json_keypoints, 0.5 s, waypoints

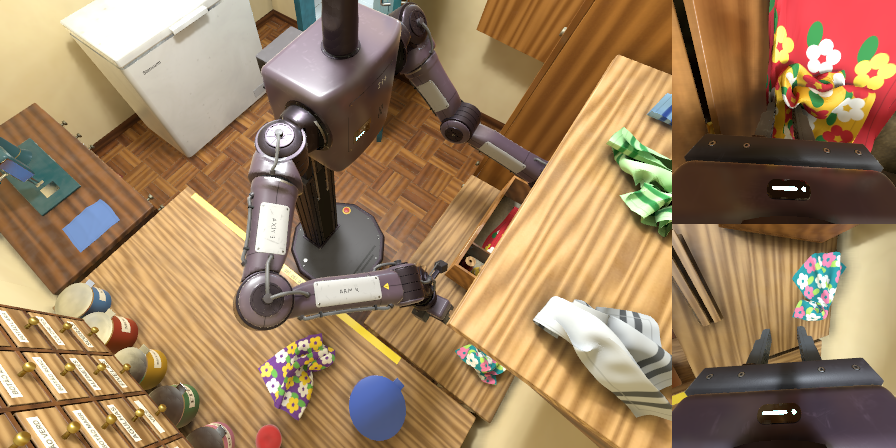R 537 -219 991, 50 11 -86, 86 0 50, 37. L 713 255 889, 30 -3 -95, -95 1 -30, 24. Base. Camera 421 -468 1879, -28 31 -91, 80 61 -4
{"right": {"points": [477.0, -232.5, 1093.8, 512.6, -219.4, 976.4, 561.9, -219.5, 1005.2]}, "left": {"points": [676.3, 258.6, 1003.7, 691.7, 254.7, 882.8, 733.8, 254.5, 896.2]}, "base": [0.0, 0.0, 0.000]}

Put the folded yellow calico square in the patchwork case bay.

{"right": {"points": [477.1, -232.7, 1093.7, 512.6, -219.6, 976.3, 561.9, -219.7, 1005.1]}, "left": {"points": [661.8, 259.2, 1047.7, 677.7, 255.0, 926.8, 719.7, 254.9, 940.4]}}
